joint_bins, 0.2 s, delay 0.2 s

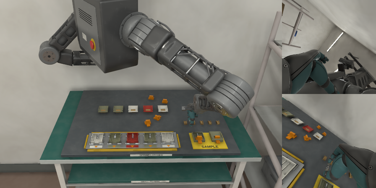R joints 46 70 -98 117 46 -18 3, 329 -208 92, 0 1 -100, 49 87 1, 16, tips 15 25 124, 15 70 126, 7 43 72, -10 40 64. L joints -54 13 -7 138 155 -81 13, 146 147 518, -40 -20 90, -79 57 -22, 96, tips 15 12 123, 21 -106 124, 4 -106 125, -13 -107 122. Torso joints 566. Base. Camera -370 -912 873, 42 73 -54, 87 -50 0

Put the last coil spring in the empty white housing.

93 138 145 142 78 129 162 36 128 128 128 128 128 128 128 128 128 128 128 128 128 128 128 128 128 128 128 255 128 128 128 128 128 128 128 128 128 128 128 128 128 128 128 128
